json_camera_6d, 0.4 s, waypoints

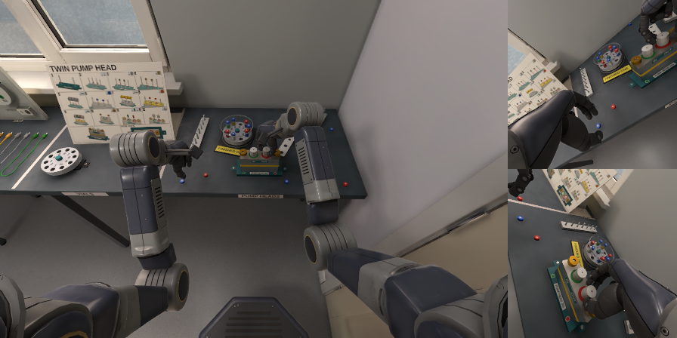R 44 -66 717, 1 61 79, -58 -64 50, 24, tips 15 28 124, 24 67 126, 6 66 126, -10 40 64, -21 39 58. L -210 1 637, 0 62 78, -1 78 -62, 29, tips 15 -25 124, 24 -69 125, 6 -69 126, -10 -40 66, -22 -39 60. Base. Head 0 52. Camera 636, 0 -61 -79
{"right": {"position": [0.044, -0.066, 0.717], "rotation": [-0.814, 0.465, -0.349, -0.581, -0.644, 0.498], "gripper": 0.024, "thumb": [0.015, 0.028, 0.124], "index": [0.024, 0.067, 0.126], "middle": [0.006, 0.066, 0.126], "ring": [-0.010, 0.040, 0.064], "little": [-0.021, 0.039, 0.058]}, "left": {"position": [-0.210, 0.001, 0.637], "rotation": [1.000, 0.006, -0.002, -0.006, 0.784, -0.620], "gripper": 0.029, "thumb": [0.015, -0.025, 0.124], "index": [0.024, -0.069, 0.125], "middle": [0.006, -0.069, 0.126], "ring": [-0.010, -0.040, 0.066], "little": [-0.022, -0.039, 0.060]}, "base": [0.000, 0.000, 0.000], "head": [0.001, 0.907]}

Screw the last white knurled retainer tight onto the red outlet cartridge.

{"right": {"position": [0.043, -0.067, 0.717], "rotation": [-0.760, 0.516, -0.394, -0.649, -0.602, 0.465], "gripper": 0.004, "thumb": [0.015, 0.031, 0.124], "index": [0.023, 0.062, 0.125], "middle": [0.006, 0.062, 0.125], "ring": [-0.010, 0.040, 0.066], "little": [-0.021, 0.039, 0.060]}, "left": {"position": [-0.210, 0.001, 0.637], "rotation": [1.000, 0.006, -0.002, -0.006, 0.785, -0.620], "gripper": 0.029, "thumb": [0.015, -0.024, 0.124], "index": [0.024, -0.068, 0.125], "middle": [0.006, -0.068, 0.126], "ring": [-0.010, -0.040, 0.066], "little": [-0.021, -0.039, 0.060]}, "base": [0.000, 0.000, 0.000], "head": [0.002, 0.907]}
